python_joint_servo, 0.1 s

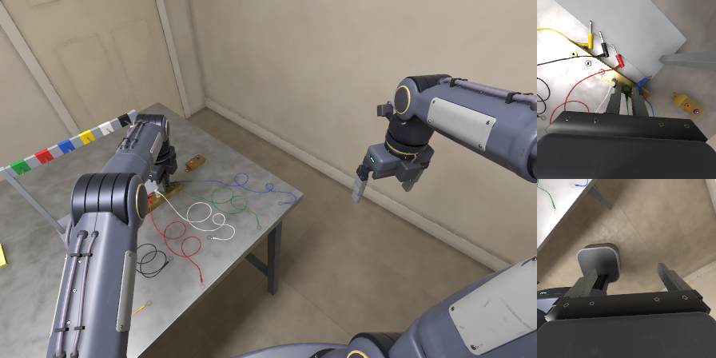R joints 9 2 -5 103 -20 71 -8, 366 -358 1069, 0 0 -100, 0 -100 0, 110. L joints -15 77 -26 33 -3 72 72, 692 136 873, 6 12 -99, 89 -46 0, 18. Torso joints 528. Camera 50 -22 1540, 65 -17 -74, -26 -97 0
right.servo_j([0.159, 0.035, -0.080, 1.805, -0.356, 1.236, -0.132])
right.gripper.move(0.110)
left.servo_j([-0.267, 1.346, -0.447, 0.577, -0.044, 1.252, 1.258])
left.gripper.move(0.018)
torso.move(0.528)

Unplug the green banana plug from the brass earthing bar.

left.servo_j([-0.266, 1.350, -0.447, 0.583, -0.044, 1.242, 1.258])
left.gripper.move(0.000)
